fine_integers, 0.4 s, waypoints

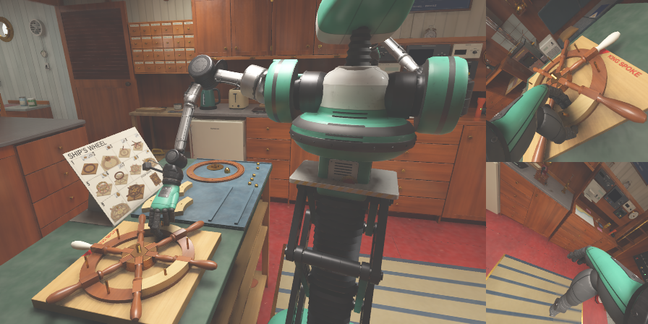R 596 14 471, 0 0 -100, 100 0 0, 96, tips 15 -12 123, 21 106 124, 4 106 125, -13 107 122, -28 104 102. L -270 507 57, -1 2 -100, 98 21 -1, 43, tips 15 -18 124, 24 -76 126, 7 -76 126, -10 -41 65, -22 -40 58. Base. Camera -876 -70 558, 85 40 -34, 42 -91 -2
59576,1380,47105,-22207,-22193,29,9600,1493,-1203,12306,2112,10564,12424,394,10633,12532,-1256,10668,12163,-2815,10436,10223,-27041,50725,5700,-19610,-24292,-138,4269,1510,-1809,12440,2368,-7569,12567,661,-7588,12589,-1011,-4060,6485,-2172,-3954,5763,0,0,0

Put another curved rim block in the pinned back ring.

59580,1384,47105,-22207,-22193,28,9600,1492,-1200,12307,2112,10562,12425,393,10631,12533,-1256,10666,12164,-2815,10434,10224,-26573,51259,9303,-20032,-23944,-131,4267,1448,-1821,12441,2365,-7577,12564,657,-7596,12585,-1012,-4070,6563,-2167,-3953,5924,-5,-2,0
